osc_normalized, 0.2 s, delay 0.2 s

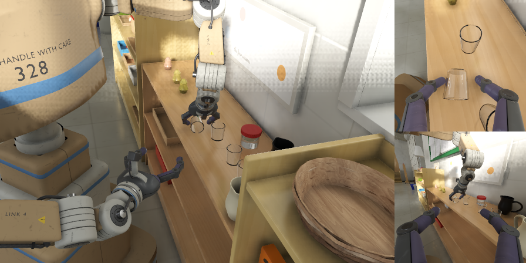R 364 42 145, -12 99 -5, 99 12 0, 79, tips 0 -48 146, 0 47 146. L 287 418 28, -34 48 -81, 82 57 0, 57, tips 0 37 146, 0 -37 147. Camera 734 -549 655, -36 77 -53, 89 45 4

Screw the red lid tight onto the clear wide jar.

[0.000, 0.000, 0.000, 0.000, 0.000, 0.000, -0.24, 0.000, 0.000, 0.000, 0.000, 0.000, 0.000, -0.003, -0.064, 0.001, -0.026, -0.014, -0.055, 0.40, 0.000, -0.076, 0.000, 0.000, 0.077, 0.000]
